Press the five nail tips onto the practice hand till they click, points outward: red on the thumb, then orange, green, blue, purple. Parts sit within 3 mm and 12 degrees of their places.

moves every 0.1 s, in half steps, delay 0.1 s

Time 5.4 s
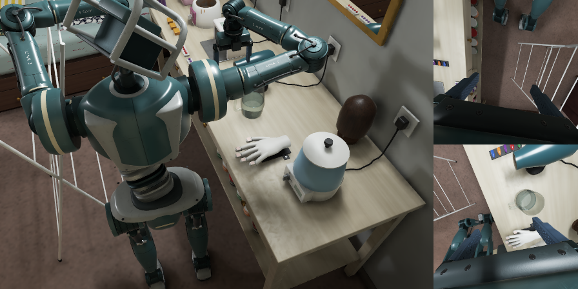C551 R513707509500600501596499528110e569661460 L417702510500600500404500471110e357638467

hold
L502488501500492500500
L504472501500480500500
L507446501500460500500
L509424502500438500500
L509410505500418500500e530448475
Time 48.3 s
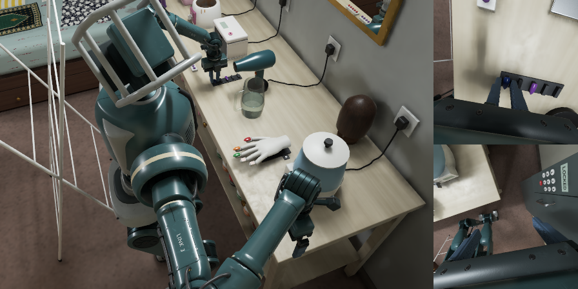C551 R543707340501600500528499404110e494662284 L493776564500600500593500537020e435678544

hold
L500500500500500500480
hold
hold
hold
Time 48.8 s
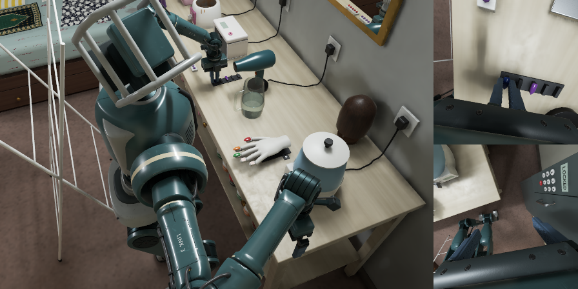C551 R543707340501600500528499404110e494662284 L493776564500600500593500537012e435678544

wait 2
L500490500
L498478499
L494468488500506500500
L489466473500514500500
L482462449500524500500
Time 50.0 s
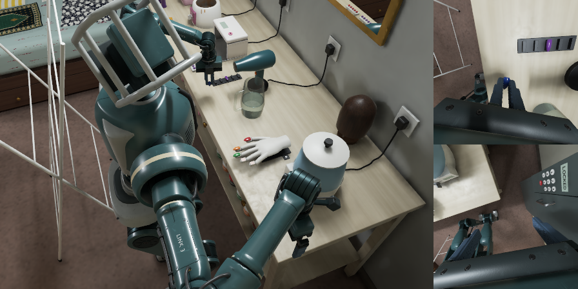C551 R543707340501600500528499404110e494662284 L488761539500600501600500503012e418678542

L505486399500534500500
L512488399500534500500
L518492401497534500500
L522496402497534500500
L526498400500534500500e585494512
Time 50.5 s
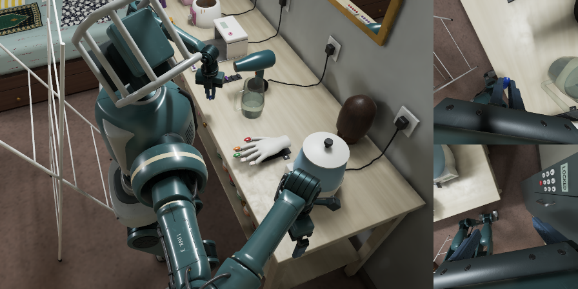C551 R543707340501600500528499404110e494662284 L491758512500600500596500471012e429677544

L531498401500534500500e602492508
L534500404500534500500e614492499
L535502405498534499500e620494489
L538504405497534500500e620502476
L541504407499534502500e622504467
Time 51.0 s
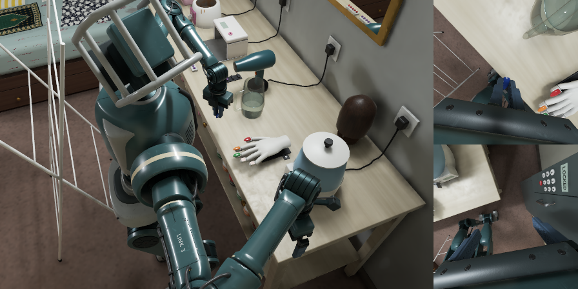C551 R543707340501600500528499404110e494662284 L501758486500600501582500442012e459676542

L543504409500536500500e618506456
L544504407498534499500e610508447
L544504407498534499500e603508439
L546504408500534500500e597504434
L544504410500534500500
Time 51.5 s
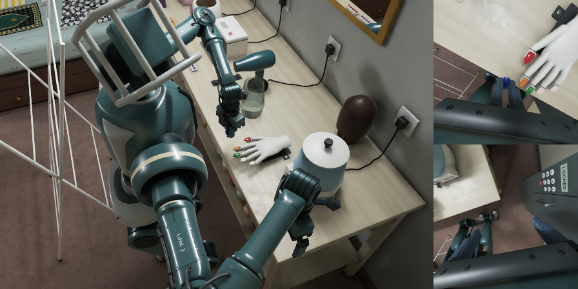C551 R543707340501600499528499404110e494662284 L513759462500600501559501419012e489678527

L543502411498534499500
L536502424498528499500
L528502440498522499500
L516502461500514500500
L508504481500508500500
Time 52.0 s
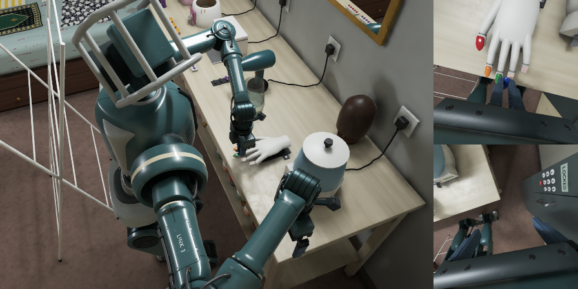C551 R543707340501600500528499404110e494662284 L521760444500600501539501408012e503680511

L503502493
hold
hold
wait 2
L500514500500502500500
L500528500
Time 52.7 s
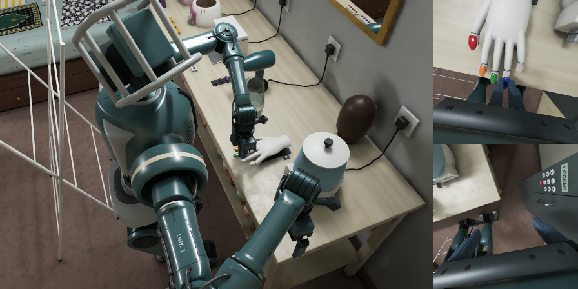C551 R543707340501600500528499404110e494662284 L522760443500600501537501407012e504681510

L500530500
L500524500
L500520500
L500518500e501504498
L500518500e502506494
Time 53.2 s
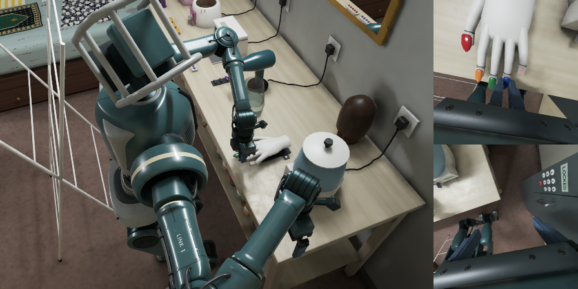C551 R543707340501600500528499404110e494663284 L522767443500600501537501407012e504685509

L500524500e501512496
L500524500e501512496
hold
L500510500
L500500500
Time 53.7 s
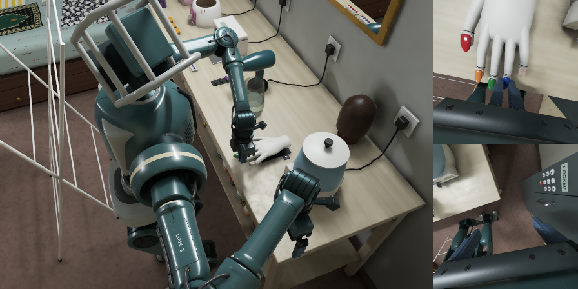C551 R543707340501600500528499404110e494662284 L522767443501600501537501407012e504684509

L500496500
hold
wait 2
L500500500
hold
hold
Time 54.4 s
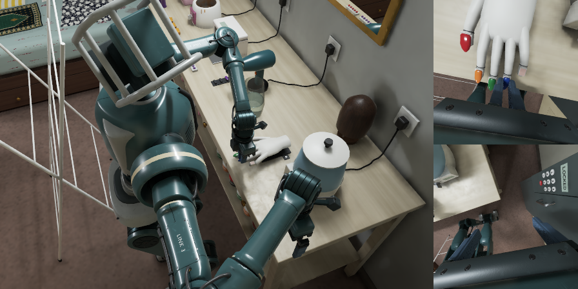C551 R543707340501600500528499404110e494662284 L522767443500600501537501407012e504684509

hold
L500500500500500500510
L500500500500500500507
hold
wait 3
L500486500
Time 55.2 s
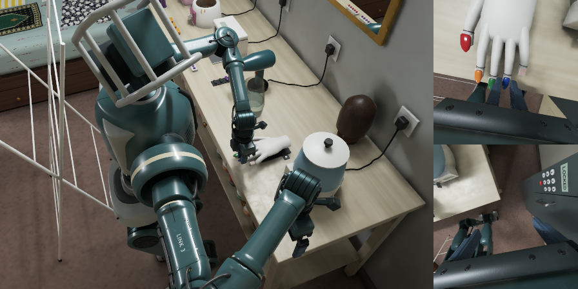C551 R543707340501600500528499404110e494662284 L522767443500600501537501407019e504684509

L499474502
L496472515500494500500
L489474532500486500500
L479476561500478500500
L471478584500472500500
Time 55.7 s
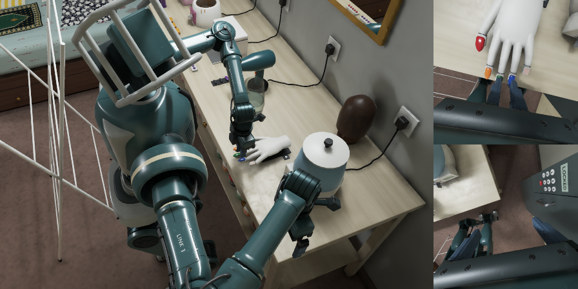C551 R544707340501600500528500404110e494662284 L519761450500600501545501411019e499680517

L466482596500468500500
L465486595500468500500e414482575
L465490595500468500500e409482565
L465492598500468500500e400486561
L467494599502468501500
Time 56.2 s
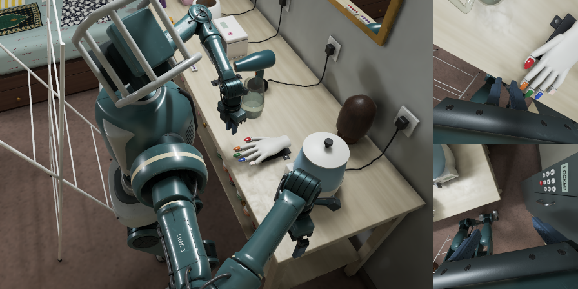C551 R544707340501600500528500404110e494662284 L510757475501600500569499428019e475676536

L467496599502470501500
L467496599502470501500
L467498599500468500500
L468502597500468500500
L469504599500468500500
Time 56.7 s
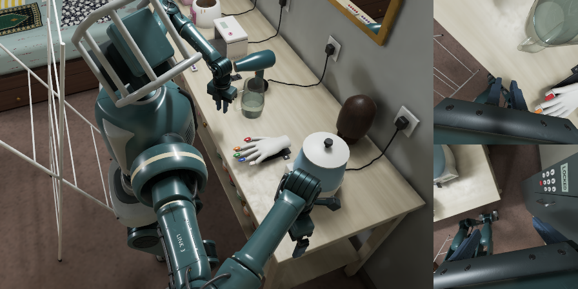C551 R543707340501600500528500404110e494662284 L500756502501600500587499451019e444676544

L471504600502468501500
L471504600502468501500
L474506600500468500500
L477508599500468500500
L478512601502468501500
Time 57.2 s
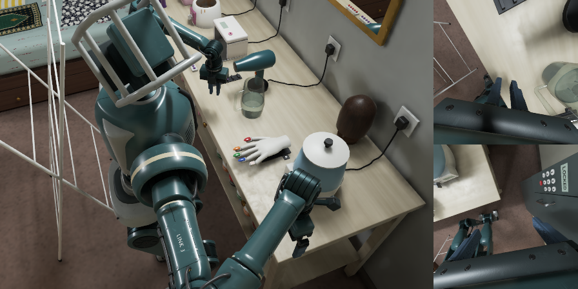C551 R543707340501600500528500404110e494662284 L493758528500600500598500479019e424677543

L482514601502468501500
L488516601500468500500
L495516601501470498500
L507520600503470500500
L520524596500468500500
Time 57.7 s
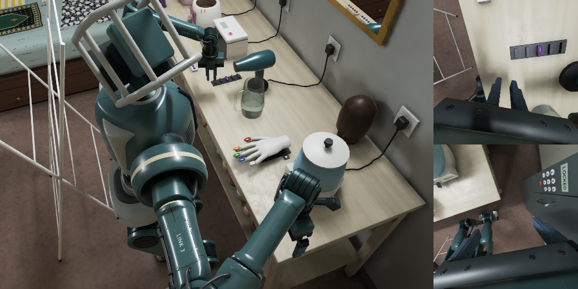C551 R543707340501600500528499404110e494662284 L490762555500600500600500508019e423677543

Re500502500 L542528582500468500500e574498511
L560528566500470500500e592498510
L567522541503474500500e587500503
L559520516502478501500e575506499
L540514501500486500500
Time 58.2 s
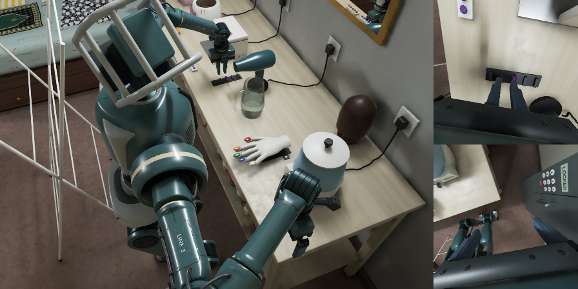C551 R544707340501600500528499404110e494663284 L504769570500600500594500534019e444678544

L521510499501494498500
L508506499501498498500
hold
hold
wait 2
L500510500
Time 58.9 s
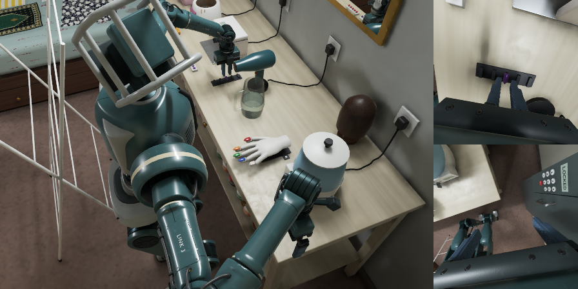C551 R543707340501600500528499404110e494663284 L507770570500600500593500536019e447678544

L501520498
L501524498
L503520500
L500514500
L499510502
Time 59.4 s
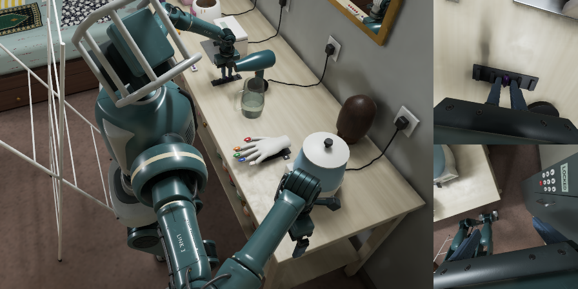C551 R543707340501600500528499404110e494663284 L508775570500600500593500536019e450680544

hold
hold
hold
L501500498500500500481
hold
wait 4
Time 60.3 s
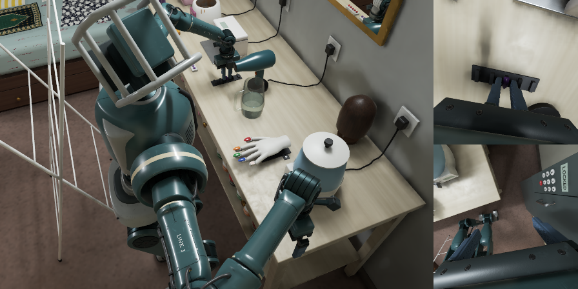C551 R543707340501600500528499404110e494663284 L508776570500600500593500536019e450681544

hold
hold
hold
hold
L500488500
L497476500
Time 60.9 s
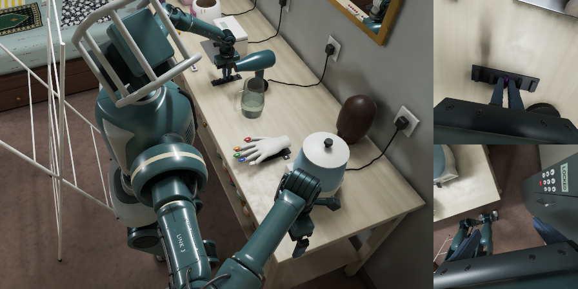C551 R543707340501600500528499404110e494663284 L508776570500600500593500536011e450681544

L482472501500504500500
L463474498500512500500
L440472482500522500500
L422468463500528500500
L429468435500530500500
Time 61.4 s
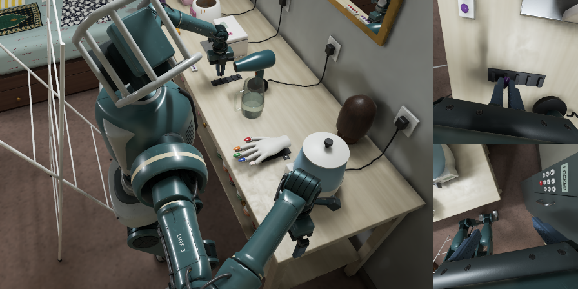C551 R544707340501600500528499404110e494663284 L496767566501600500597499523011e433677544

L448470415499532502500
L474472402499532502500
L492476396499532502500
L507480393499532502500
L517482393499532502500
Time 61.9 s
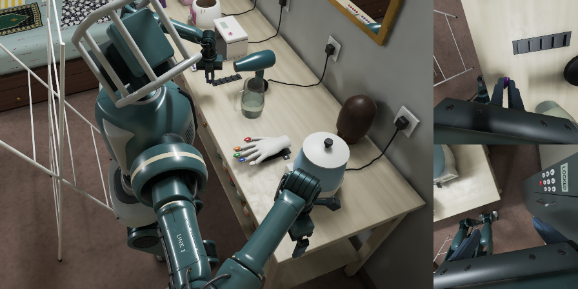C551 R543707340501600500528499404110e494663284 L489760540500600500600500493011e420677542

L524484394500532500500
L526486395500532500500
L530488396499532502500
Re500502500 L534488397499532502500e582488510
L539490398500532500500e597484507
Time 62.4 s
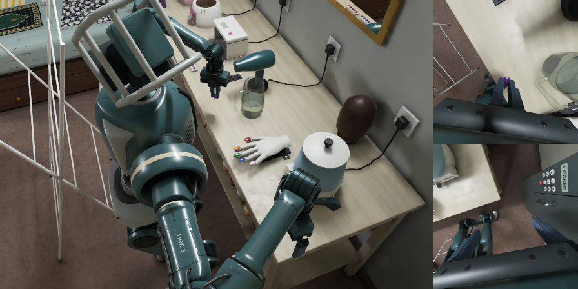C551 R543707340501600500528499404110e494663284 L496757515500600501594500467011e430677544

L540490399498532499500e605486497
L540494396497530500500e610492491
L543496399498530499500e617494479
L545498400500532500500e620494469
L545498400500532500500e618496459
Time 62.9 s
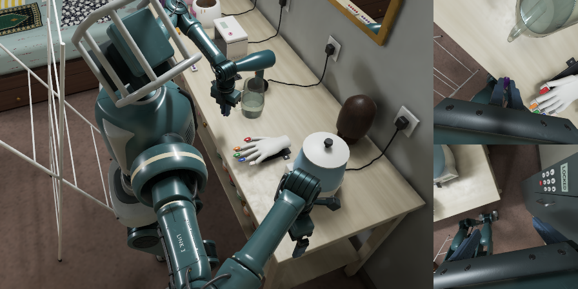C551 R543707340501600499528499404110e494663284 L508755485500600501579501439011e465674540

L545500400500532500500e613500449
L545502400497532500500e603506439
L545506403497532500500e596510431
L546506401498532499500e590508426
L546508401498530499500
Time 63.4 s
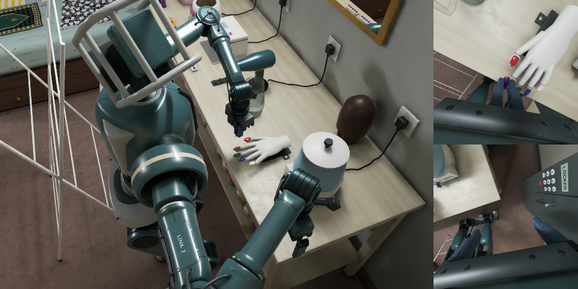C551 R543707340501600500528499404110e494663284 L521755459500600501557501418011e493675523

L542514406500530500500
L536518421500526500500
L527518437498522499500
L517514460498514499500
L509510479
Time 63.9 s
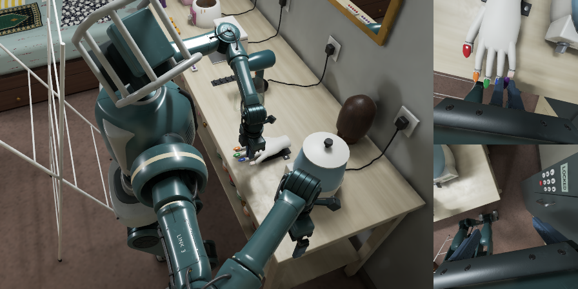C551 R543707340501600500528499404110e494663284 L529759440500600501539501408011e506679507

L503506493501502498500
hold
hold
hold
hold
L502514501
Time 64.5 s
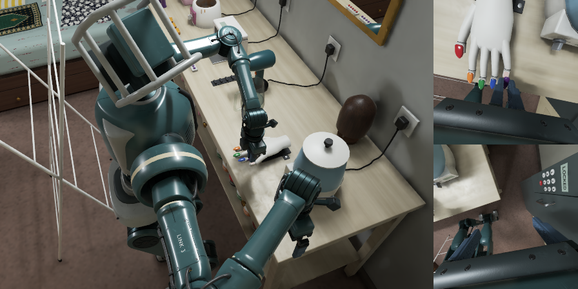C551 R543707340501600500528499404110e494663284 L530760439500600501537501407011e508680505

L502528501
L499530502
L500524500498500499500
L500520500
L500518500
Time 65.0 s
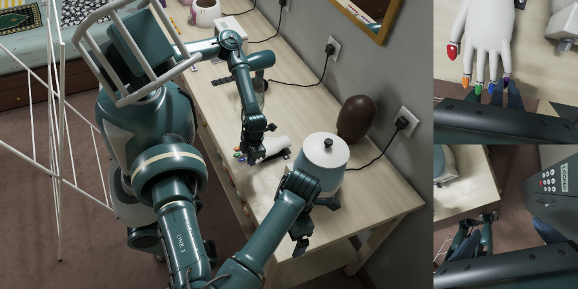C551 R543707340501600500528499404110e494663284 L530767439500600501537501407011e507684504

L500518500
L500524500
L500524500
L500522500
L500510500
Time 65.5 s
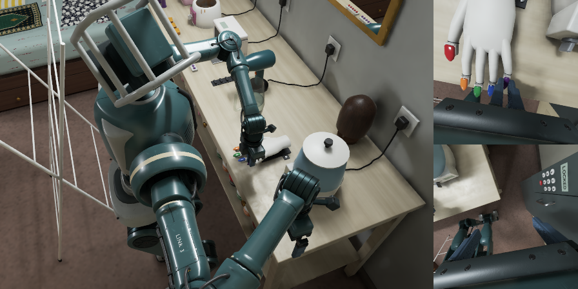C551 R543707340501600500528499404110e494663284 L530767439501600501537501407011e507685504

L500500500
L500496500
hold
L500496500500500500500
hold
L500500500
hold
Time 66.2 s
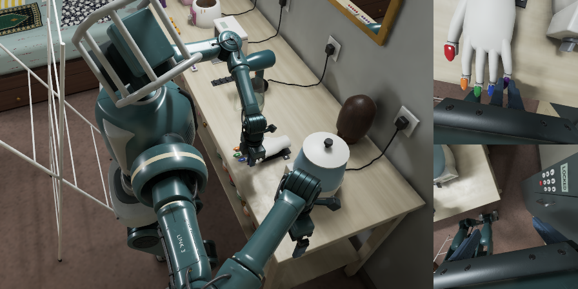C551 R543707340501600500528499404110e494663284 L530767439500600501537501407011e507685504

hold
hold
L500500500500500500510
L500500500500500500509
hold
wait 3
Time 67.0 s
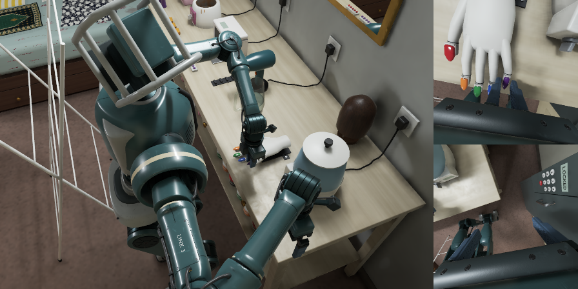C551 R543707340501600500528499404110e494663284 L530767439500600501537501407020e507685504

L500486500
L500472500500500500540
L500464500500500500540
L499458502500500500540
L500438503500500500540
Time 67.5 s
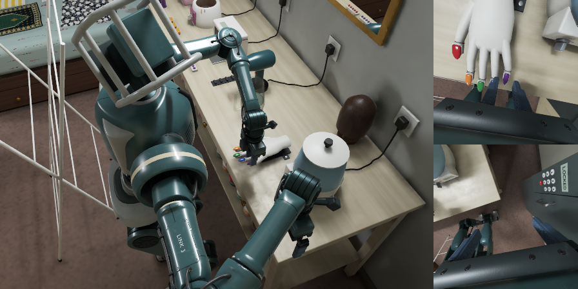C551 R543707340501600500528499404110e494663284 L530760439500600501537500407038e507681505

L496418505500500500540
L494408508500500500540
L490412515499500502534
L479428532
L467448548
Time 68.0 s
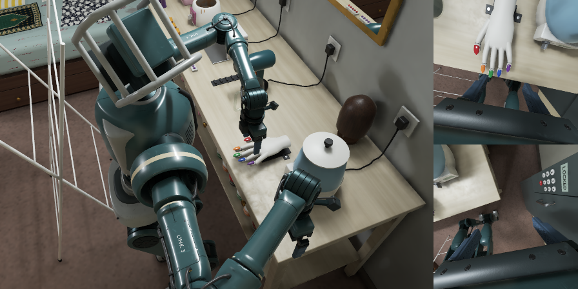C551 R544707340501600500528500404110e494663284 L527738443500600500537500407083e503669512

L463472550e458478549
L466490545e462486541
L476500532
L488500518
hold
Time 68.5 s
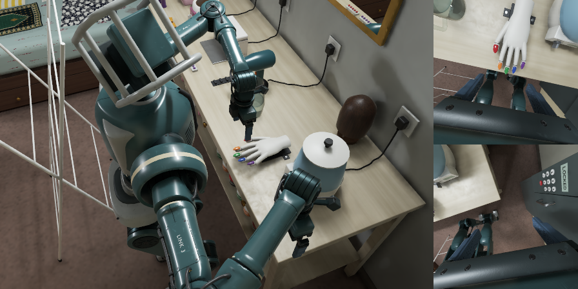C551 R543707340501600500528499404110e494663284 L520734453500600500537500407090e494666522

L499502502
hold
hold
hold
hold
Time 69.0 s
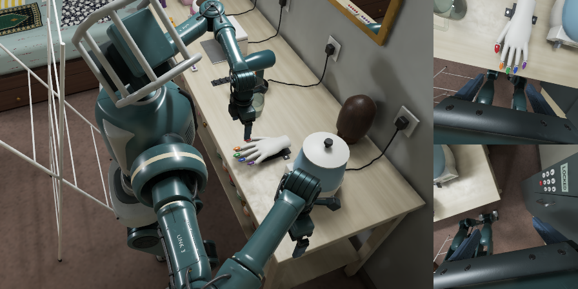C551 R543707340501600500528499404110e494663284 L519735453500600500537500407090e494666522

hold
hold
hold
hold
hold
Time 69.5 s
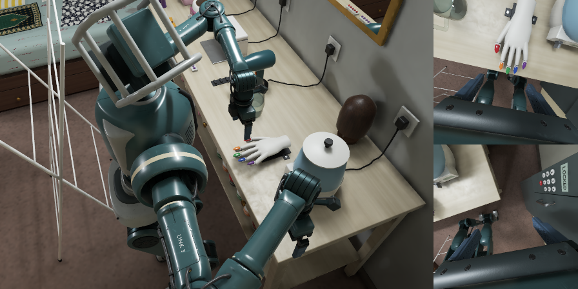C551 R543707340501600500528499404110e494663284 L519735453500600500537500407090e494666522

done
